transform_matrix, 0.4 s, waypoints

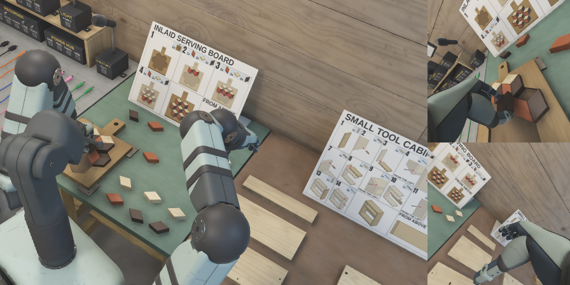R 503 -61 335, 0 0 -100, 100 0 0, 81, tips 13 -10 103, 18 89 104, 3 90 105, -11 90 102. L 394 404 65, 1 -1 -100, -78 -62 -1, 15, tips 13 -20 104, 13 -58 105, 6 -37 53, -9 -35 48. Base. Camera -114 -440 1145, 55 40 -73, 67 -73 10
right matrix: 0.000 1.000 -0.002 0.503 1.000 0.000 -0.002 -0.061 -0.002 -0.002 -1.000 0.335; gripper: 0.081; thumb: 0.013 -0.010 0.103; index: 0.018 0.089 0.104; middle: 0.003 0.090 0.105; ring: -0.011 0.090 0.102
left matrix: 0.620 -0.785 0.014 0.394 -0.784 -0.620 -0.008 0.404 0.015 -0.006 -1.000 0.065; gripper: 0.015; thumb: 0.013 -0.020 0.104; index: 0.013 -0.058 0.105; middle: 0.006 -0.037 0.053; ring: -0.009 -0.035 0.048
base: 0.000 0.000 0.000

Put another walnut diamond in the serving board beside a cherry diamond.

right matrix: 0.000 1.000 -0.001 0.504 1.000 0.000 -0.001 -0.062 -0.001 -0.001 -1.000 0.335
left matrix: 0.655 -0.756 0.010 0.390 -0.756 -0.655 0.001 0.413 0.006 -0.008 -1.000 0.059; gripper: 0.000; thumb: 0.014 -0.034 0.101; index: 0.015 -0.046 0.101
